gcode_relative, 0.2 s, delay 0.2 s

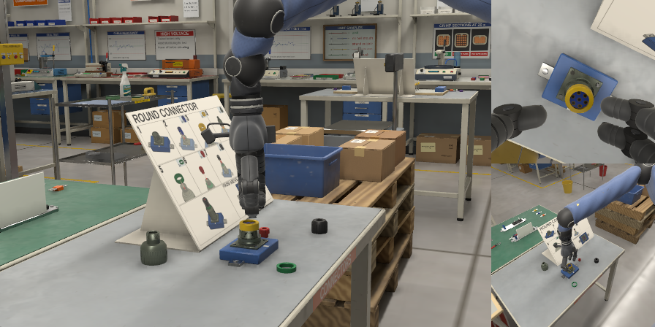R 694 38 941, -5 0 -100, 52 -85 -3, 55, tips 0 -39 164, 15 38 165, -15 38 165. Camera 80 1022 1246, 53 -83 -19, -84 -54 -2

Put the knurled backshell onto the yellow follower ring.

G91 G1 X5.3 Y8.4 Z8.9 A-0.4 B-0.2 C-15.9 S54.9
